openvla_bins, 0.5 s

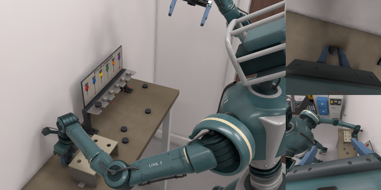R 158 -281 1160, -32 92 -24, -95 -32 7, 110. L -304 257 1292, -16 76 64, 41 -54 74, 31. Base. Camera 982, 1 -81 -59

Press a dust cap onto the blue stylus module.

128 128 128 128 128 128 255 129 115 121 128 130 130 0 128 128 128
